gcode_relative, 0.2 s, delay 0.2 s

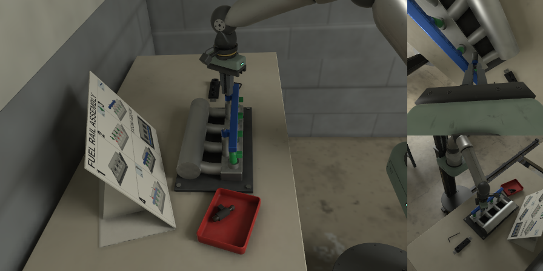R 604 -217 150, 0 0 -100, 85 -52 0, 8. Camera 542 708 729, 12 -77 -63, -99 -10 -8

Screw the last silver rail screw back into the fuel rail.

G91 G1 X0.0 Y0.0 Z0.0 A0.0 B0.0 C-2.4 S22.8
